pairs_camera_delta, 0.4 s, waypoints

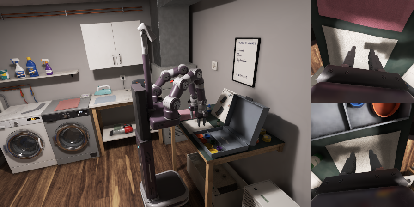R 421 190 1632, 7 93 37, -97 14 -18, 40. L 387 130 1783, 8 93 37, 97 -15 18, 40. Base. Camera 1724, -8 -93 -37

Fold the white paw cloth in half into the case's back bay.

R: position x=+3 y=+37 z=+13 rotation rx=+0.0 ry=+0.4 rz=+0.3 | L: position x=-2 y=+41 z=+19 rotation rx=+0.0 ry=+0.2 rz=+0.0 | base forward=+0 left=+0 turn_left=+0.0
